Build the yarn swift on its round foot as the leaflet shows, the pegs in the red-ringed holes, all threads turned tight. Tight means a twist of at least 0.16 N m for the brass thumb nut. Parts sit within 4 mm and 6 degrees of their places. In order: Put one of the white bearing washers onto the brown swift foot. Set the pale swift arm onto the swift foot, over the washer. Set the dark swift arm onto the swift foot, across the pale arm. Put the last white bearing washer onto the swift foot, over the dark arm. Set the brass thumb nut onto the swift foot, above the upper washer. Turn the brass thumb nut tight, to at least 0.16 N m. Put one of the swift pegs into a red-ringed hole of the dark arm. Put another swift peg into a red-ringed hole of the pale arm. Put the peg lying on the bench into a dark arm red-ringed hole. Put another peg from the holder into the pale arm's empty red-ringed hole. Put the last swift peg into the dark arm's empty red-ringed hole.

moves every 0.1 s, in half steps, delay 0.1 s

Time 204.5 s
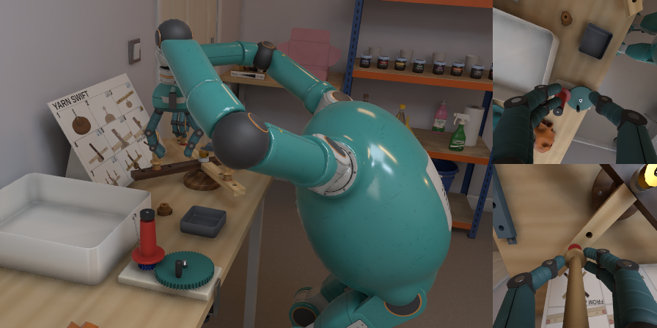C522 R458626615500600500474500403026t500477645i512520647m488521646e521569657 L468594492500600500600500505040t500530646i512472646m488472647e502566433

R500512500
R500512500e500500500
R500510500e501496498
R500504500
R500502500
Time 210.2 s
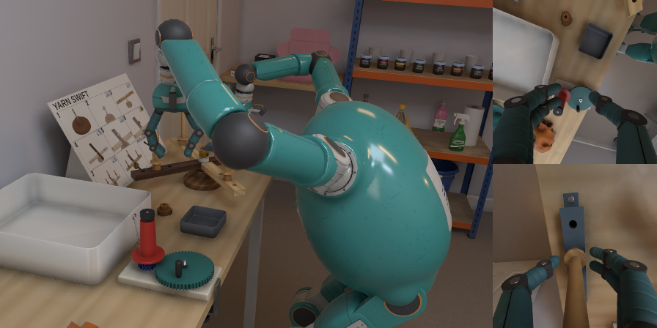C522 R505643649500600500474500403043t500469646i512530647m488530647e571578683 L468594492500600500600500505040t500530646i512472646m488472647e502566433

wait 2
Rt500505500i500494500m500495500
hold
Rt500505500i500494500m500495500
Rt500505500i500494500m500495500
Rt500505500i500494500m500495500
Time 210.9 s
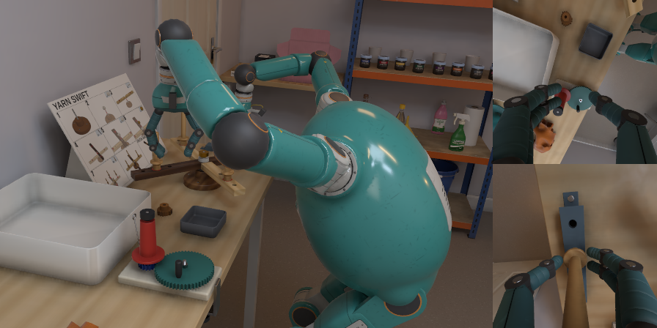C522 R505644649500600500474500403035t500473646i512525647m488526647e571578683 L468594492500600500600500505040t500530646i512472646m488472647e502566433

Rt500501500i500499500m500495500
Rm500498500
Rt500506498i500494498m500497499
Rt500512496i500490497m500494498
hold
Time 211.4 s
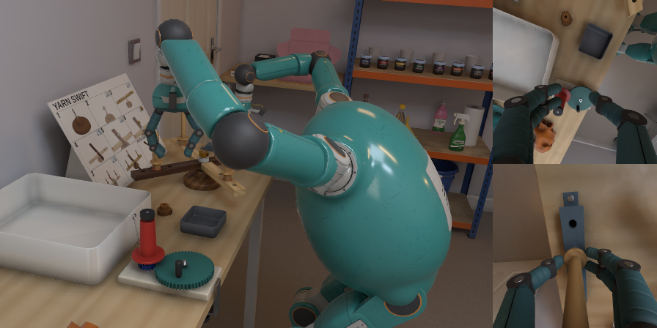C522 R505643649500600500474500403030t500475646i512523647m488522647e571578683 L468594492500600500600500505040t500530646i512472646m488472647e502566433

Rm500494498
hold
hold
R500478500
R501454498498500499500
R501446498
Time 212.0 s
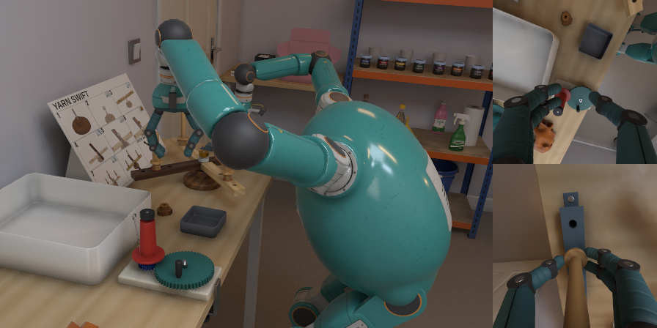C522 R505642649500600500474500403028t500477645i512522647m488521647e571578683 L468594492500600500600500505040t500530646i512472646m488472647e502566433

R501450494
R502456472e487482494
R503460448e476476490
R504460424
R506462411
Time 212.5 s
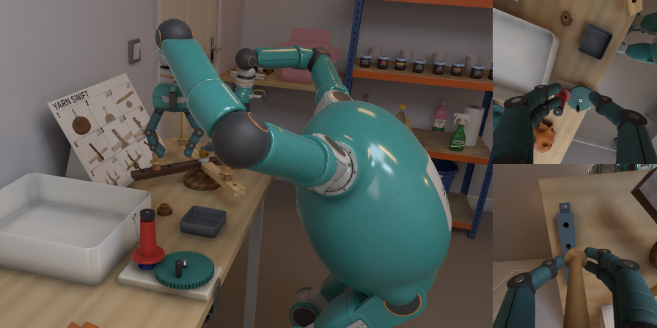C522 R505629643500600500474500403028t500477645i512522647m488521647e569574682 L468594492500600500600500505040t500530646i512472646m488472647e502566433

R506466405
R505470402m500493498
R506474401
R505476402e437458460
R506486416
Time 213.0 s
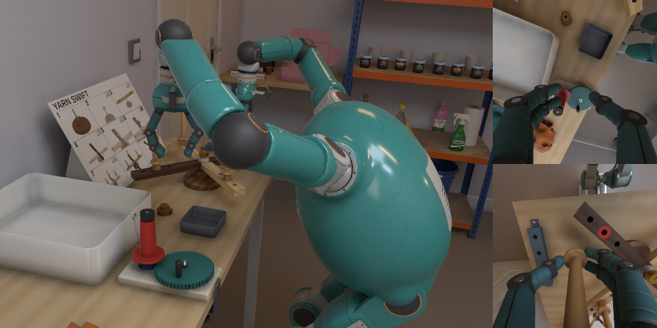C522 R507621620500600500474500403028t500477645i512522647m488521647e554566676 L468594492500600500600500505040t500530646i512472646m488472647e502567433

R504498433
R502512459
R502520483
hold
R500504500
